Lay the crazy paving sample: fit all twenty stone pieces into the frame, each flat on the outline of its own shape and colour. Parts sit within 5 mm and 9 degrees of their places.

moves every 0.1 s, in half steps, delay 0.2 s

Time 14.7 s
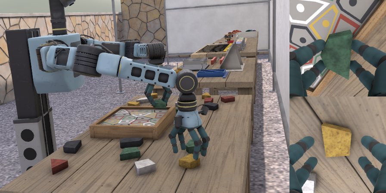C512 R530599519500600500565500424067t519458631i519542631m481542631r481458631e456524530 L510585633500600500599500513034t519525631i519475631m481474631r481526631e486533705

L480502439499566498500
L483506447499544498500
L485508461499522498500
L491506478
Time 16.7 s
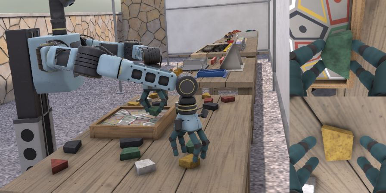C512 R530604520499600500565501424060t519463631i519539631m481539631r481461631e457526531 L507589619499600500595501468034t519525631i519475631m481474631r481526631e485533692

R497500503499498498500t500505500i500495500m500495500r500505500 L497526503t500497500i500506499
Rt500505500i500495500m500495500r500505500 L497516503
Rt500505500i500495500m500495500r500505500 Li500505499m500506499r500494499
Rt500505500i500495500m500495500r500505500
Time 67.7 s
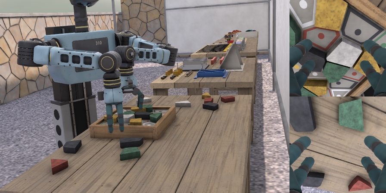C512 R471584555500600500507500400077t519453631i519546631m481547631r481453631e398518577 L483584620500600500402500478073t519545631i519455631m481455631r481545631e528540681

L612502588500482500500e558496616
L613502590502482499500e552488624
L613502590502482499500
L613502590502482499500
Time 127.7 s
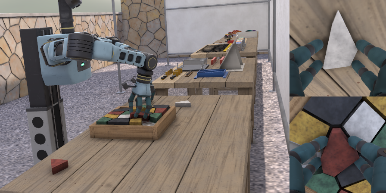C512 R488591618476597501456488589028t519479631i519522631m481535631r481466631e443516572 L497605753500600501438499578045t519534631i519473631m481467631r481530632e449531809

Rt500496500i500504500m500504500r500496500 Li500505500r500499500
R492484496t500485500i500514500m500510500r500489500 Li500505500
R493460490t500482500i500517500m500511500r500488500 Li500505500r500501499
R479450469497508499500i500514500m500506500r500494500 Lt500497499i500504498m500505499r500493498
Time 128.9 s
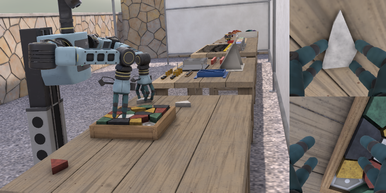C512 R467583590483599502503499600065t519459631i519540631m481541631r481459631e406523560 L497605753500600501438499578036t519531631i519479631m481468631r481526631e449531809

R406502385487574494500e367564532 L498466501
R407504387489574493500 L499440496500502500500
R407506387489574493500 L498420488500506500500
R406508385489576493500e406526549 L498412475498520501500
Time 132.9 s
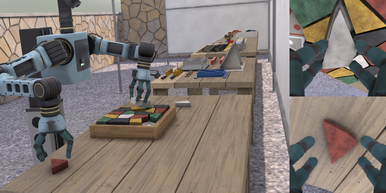C512 R421599531500600500598500518065t519459631i519540631m481541631r481459631e361541579 L490582646477597488546500411036t519531631i519479631m481468631r481525631e489538728

hold
R499498504 L497498505
hold
L497498505
R499498504
hold
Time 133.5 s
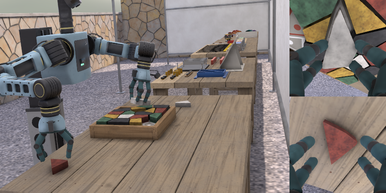C512 R421599531500600500598500518065t519459631i519540631m481541631r481459631e361541579 L490582646477597488546500411036t519531631i519479631m481468631r481525631e489539728

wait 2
R497520503t500505500i500495500m500495500r500505500 L502504506500504500500t500496499i500507498m500509499e501494497
R497540505 L506512504499506498500t500497499i500506498m500507499r500490497
R497542505t500505500m500495500r500505500 L506528504t500498500i500505499r500491498
R499526503t500505500i500495500m500495500r500505500 L503538503i500504499m500506499r500492498
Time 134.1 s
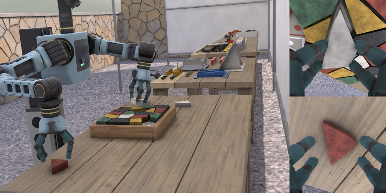C512 R421602532499600500598500518059t519463631i519538631m481538631r481462631e361542579 L490583647477597489545500411036t519531631i519479631m481468631r481525631e489538728

R499510503t500505500i500495500m500495500r500505500 L499538504
R499502503t500505500i500495500m500495500r500505500 L499530504t500498500m500505500r500493499
Rt500505500i500495500m500495500r500505500 L499516503
Rt500505500i500495500m500495500r500505500 Lt500499500
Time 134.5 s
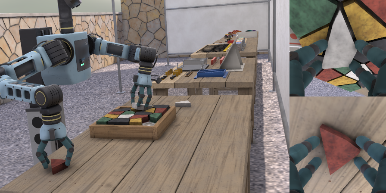C512 R421605532499600500598501518048t519468631i519533631m481533631r481467631e361542579 L491589647477597489544500410037t519532631i519478631m481467631r481525631e489541729

Rt500505500i500494500m500495500r500505500
Rt500505500i500494500m500495500r500505500
Rt500501500i500494500m500495500r500505500 Lr500493498
Rt500499500i500499500m500501500r500505500
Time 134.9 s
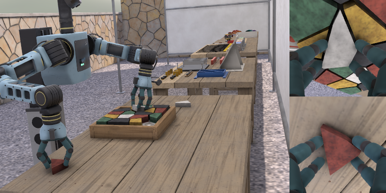C512 R421605532500600500598500518038t519473631i519527632m481528631r481472631e361542579 L491590647477597489544500410037t519532631i519478631m481467631r481526631e489541729

Rm500501500r500505500 L497498503t500499500i500502500m500503500r500497500
Rt500501500i500498499m500499500r500501500 L496498501t500501500i500501500m500501500r500500501
Rt500505499i500492498m500493499r500505499 L494498502t500502500i500498500m500498500r500502500
Rt500507498i500489497m500489498r500508498 L494498500t500504500i500496500m500496500r500504500
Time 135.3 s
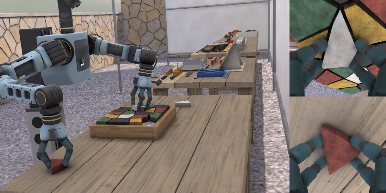C512 R421605532500600500598500518038t519472631i519527632m481528631r481476631e361542579 L490590647477597488544500410038t519532631i519478631m481467631r481526632e489541729

Rt500505499i500491498m500492498r500507498 L501490508t500510500i500483500m500489500r500514499
Rt500505499 L514478525500496500500t500508500i500481500m500491500r500515499
R499486503r500507498e501506502 L532472547504484501500m500494500
R499464503i500492498e499504503 L547478569509464501500
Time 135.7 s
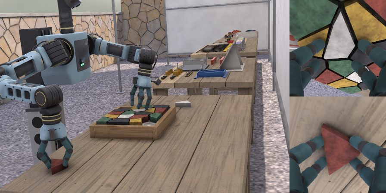C512 R421605532500600500598500518035t519474631i519525631m481526631r481476631e361542579 L491589648477597488544500410058t519540631i519466632m481460631r481536631e489541730

R502436506m500492498e498498501 L557486585515446500500r500502500
R507410510499498498500i500491498e501490496 L562492594516434499500
R519400521499486498500t500506499r500508498e507486489 L562494596518430498500
R536408535497466499500i500490498m500491498r500509498e510484486 L562496596519428500500
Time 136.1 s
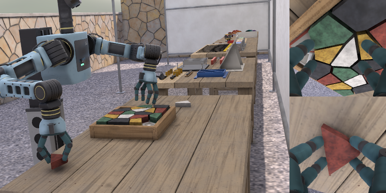C512 R422597532500600500598500518035t519474631i519525631m481526631r481476631e361542579 L500586660480597489566505425067t519542631i519458631m481458631r481542631e491539740

R554432550498444501500t500507498i500489497r500510497e519484479 L562496594519426500500
R568456560496430501500m500490498e524484476 L563496593516426499500
R573476569496422501500e529486474 L563496593516426497500
R574488575496420501500e529486474 L562496596516428497500
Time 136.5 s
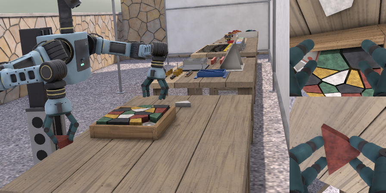C512 R430584539500600499590500543034t519474631i519524631m481526631r481476631e363539577 L511585676484598492591511460067t519542631i519458631m481458631r481542631e491538751

R572494580496418501500e531484473 L560496596515428495500
R571498582496418501500e537484471 L562496594513426496500
R569498583496418501500e543486471 L562496594513426494500
R565498584496418501500 L562496594511426494500
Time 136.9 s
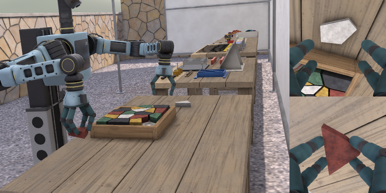C512 R442583552500600496561503579034t519474631i519524631m481526631r481477631e368537572 L522585691489599494599511503067t519542631i519458631m481458631r481542631e490537761

R564498587496418501500 L562496594511426494500
R560498588497418503500 L562496596509426495500
R558496590497418503500 L562496594508426493500
R557496591497418503500 L562496594508426493500
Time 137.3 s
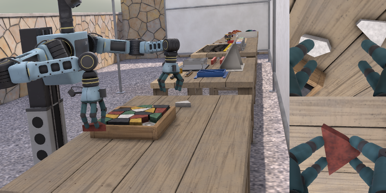C512 R454583565501600493517506598034t519474631i519524631m481526631r481477631e377533567 L533585707494600497589507545067t519542631i519458631m481458631r481542631e488535768

R553498594496420506500 L558496589508432491500
R551498595496420506500 L550496578506440492500
R548498598496420506500 L538496559503456495500e497490511
R544498597496418506500 L520498536
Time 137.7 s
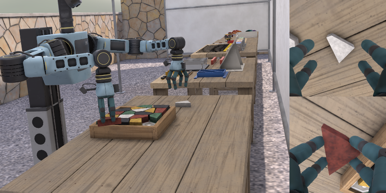C512 R463583581501600491470509595034t519474631i519524631m481526631r481477631e390528562 L543584722499600499564502577067t519542631i519458631m481458631r481542631e486534773

R540498598496418506500
R538496599496418506500
R535496602496420508500e612462508
R533498603496420508500e615458518
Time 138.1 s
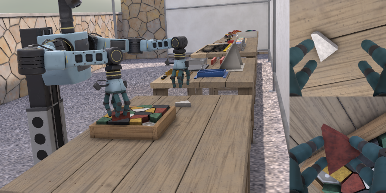C512 R471583597502599489429509570034t519474631i519524631m481526631r481477631e407523560 L546584726499600499555501583067t519542631i519458631m481458631r481542631e486533774

R529498604494420508500e615460526
R527498603494418508500
R523496606495418510500
R519498605495420510500 L498498501
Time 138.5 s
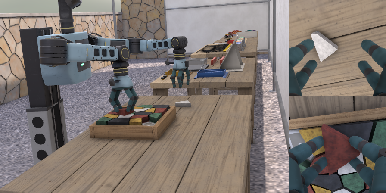C512 R476583614503599486405506530034t519474631i519524631m481526631r481477631e426516564 L546584726500600500555501583067t519542631i519458631m481458631r481542631e486533774

R517498606495420510500
R513498607495420512500
R511496608495420512500e594480577
R508498609495420512500
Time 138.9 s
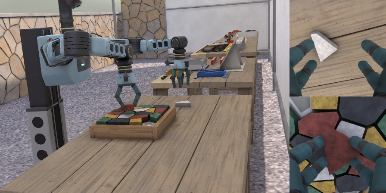C512 R480583632503599484402500483034t519474631i519524631m481526631r481477631e445513574 L546584726500600500555501583067t519542631i519458631m481458631r481542631e486533774

R505498608495420512500
R503498608495420512500
R501498607494420513500
R498498606494420514500
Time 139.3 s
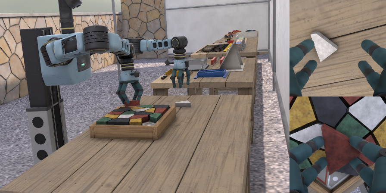C512 R481583650503598482420491440034t519474631i519524631m481526631r481477631e459511589 L546584726500600500555501583067t519542631i519458631m481458631r481542631e486533774

R495500596495430512500
R495502582497446509500
R495504556499466504500
R495502531
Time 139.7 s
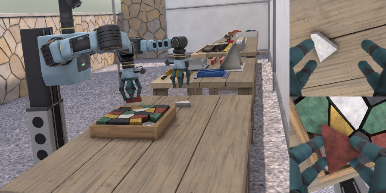C512 R481584666503598479453483413034t519474631i519524631m481526631r481477631e468511604 L546584726499600499555501583067t519542631i519458631m481458631r481542631e486533774

hold
hold
hold
hold
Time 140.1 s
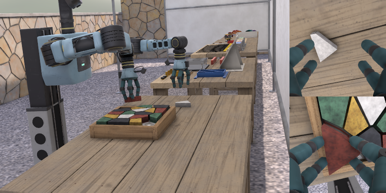C512 R481584670504598480459483410034t519474631i519524631m481526631r481477631e469512608 L546584726499600499555501583067t519542631i519458631m481458631r481542631e486533774

hold
hold
R499498496 L497498497
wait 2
R497498497 L497498497
hold
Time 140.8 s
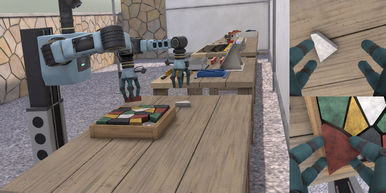C512 R481584670504598480459483410034t519474631i519524631m481526631r481477631e469512608 L546584726499600499555501583067t519542631i519458631m481458631r481542631e486533774

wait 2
R500506500499496503500t500504499i500491497r500507498
R500514500499490503500t500504500i500492498m500492498r500506499
R500530500t500503500i500493498m500493498r500505499
R499540498i500494499
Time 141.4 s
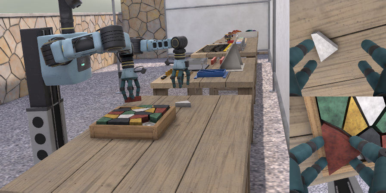C512 R481585670504598479460483410034t519474631i519524631m481526631r481476631e469512608 L546584726500600499555501583067t519542631i519458631m481458631r481542631e486533774

R497540499m500495499
R497532499i500495499r500505499
R497518499
hold
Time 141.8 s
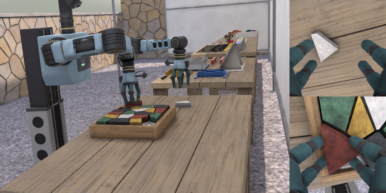C512 R481591670504598479463482409035t519473631i519524631m481526631r481475631e470516609 L546584726499600499555501583067t519542631i519458631m481458631r481542631e486533774

Rm500495499
hold
R497498499
Rt500503499
Rt500502500i500498500m500498500r500503500
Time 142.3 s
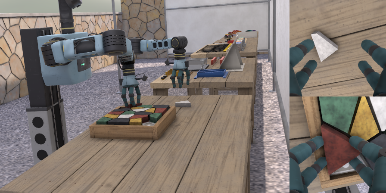C512 R481593670504598479463482409035t519473631i519524631m481526631r481475631e470516609 L546584726499600499555501583067t519542631i519458631m481458631r481542631e486533774

R499500496t500501500i500501500m500501500r500501500
R498498494t500498500i500502500m500502500r500498500
R498498494t500496500i500504500m500504500r500496500
R499488496t500496500r500496500
R498474501t500498500i500504500m500502500r500496500
R497468503
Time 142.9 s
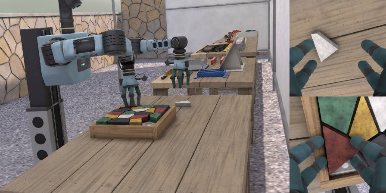C512 R481593669504598479463482409041t519471631i519527631m481529631r481473631e470516608 L546584726499600499555501583067t519542631i519458631m481458631r481542631e486533774

R497476503
R496488501
hold
hold
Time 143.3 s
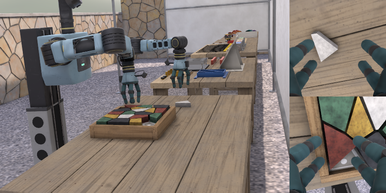C512 R481589670504598479463482409045t519469631i519530631m481530631r481470631e470514608 L546584726499600499555501583067t519542631i519458631m481458631r481542631e486533774

hold
R516494510503498501500t500489500i500512500m500512500r500488500
R536488520503494503500t500485500i500515500m500516500r500484500
R560486535508484504500i500514500
R575490543513476506500
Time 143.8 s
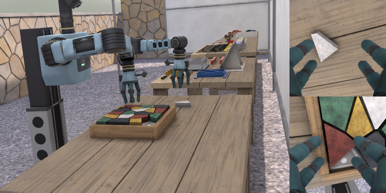C512 R482588671504598480464483408054t519465632i519535631m481534631r481466632e470514609 L546584726500600499555501583067t519542631i519458631m481458631r481542631e486533774

R585494548517468507500
R589498549519464507500
R590502551521464506500
R587510550520464504500
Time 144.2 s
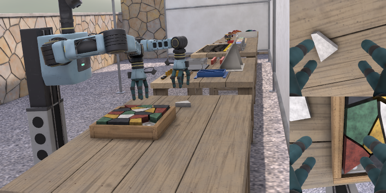C512 R495586678501599487478487403074t519455631i519545631m481545631r481455631e472517615 L546584726500600499555501583067t519542631i519458631m481458631r481542631e486533774

R577530543518470503500
R562550535513478500500
R536562522508486499500
R516560510
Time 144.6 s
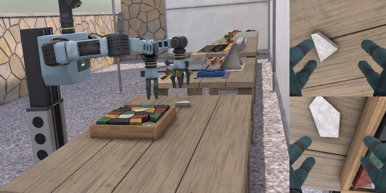C512 R509589687499600497497497400075t519455631i519545631m481545631r481454631e473523623 L546584726500600499555501583067t519542631i519458631m481458631r481542631e486533774

R503542501503498497500
hold
hold
hold
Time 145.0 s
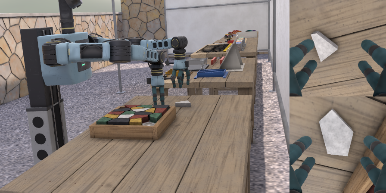C512 R513598689499600500501500400075t519455631i519545631m481545631r481454631e474527625 L546584726500600499555501583067t519542631i519458631m481458631r481542631e486533774

hold
R497520499500498500500t500504500i500496500m500495500r500504500
R497540499
R497542499t500504500i500496500
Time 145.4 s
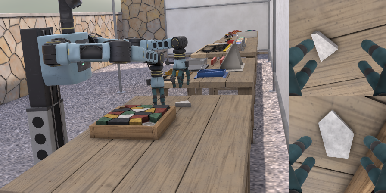C512 R513599689500600500501500400074t519455631i519545631m481545631r481455631e474528625 L546584726499600499555501583067t519542631i519458631m481458631r481542631e486533774

R499528496t500504500i500496500m500495500r500504500
Rt500504500i500496500m500495500r500504500
Rt500504500i500496500m500495500r500504500
Rt500504500i500496500m500495500r500505500
